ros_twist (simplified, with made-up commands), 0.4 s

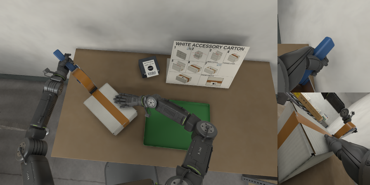R 511 -81 63, 16 31 -94, 28 90 35, 25, tips 47 87 63, 22 120 81, 4 129 85, -15 121 81, -33 104 70. L 773 173 278, 62 -76 16, -69 -44 57, 0, tips 29 -57 83, 18 -40 97, 4 -24 69, -7 -22 70, -17 -28 72. Base. Camera 237 -105 1066, 32 -5 -95, -17 -99 0

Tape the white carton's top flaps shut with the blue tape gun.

right_twist: {linear: {x: 0.000, y: 0.000, z: 0.000}, angular: {x: 0.00, y: 0.00, z: 0.00}}
right_gripper: {position: 0.010}
right_thumb: {thumb_x: 0.000, thumb_y: 0.000, thumb_z: 0.000}
right_index: {index_x: -0.001, index_y: 0.000, index_z: 0.000}
right_middle: {middle_x: 0.000, middle_y: 0.000, middle_z: 0.000}
right_ring: {ring_x: 0.000, ring_y: 0.000, ring_z: 0.000}
right_little: {little_x: 0.000, little_y: 0.000, little_z: 0.000}
left_twist: {linear: {x: 0.016, y: 0.014, z: -0.004}, angular: {x: -0.02, y: 0.04, z: 0.01}}
left_gripper: {position: 0.000}
left_thumb: {thumb_x: 0.000, thumb_y: 0.000, thumb_z: 0.000}
left_index: {index_x: 0.000, index_y: 0.000, index_z: 0.000}
left_middle: {middle_x: 0.000, middle_y: 0.000, middle_z: 0.000}
left_ring: {ring_x: 0.000, ring_y: 0.000, ring_z: 0.000}
left_little: {little_x: 0.000, little_y: 0.000, little_z: 0.000}
cmd_vel: {linear: {x: 0.000, y: 0.000}, angular: {z: 0.000}}
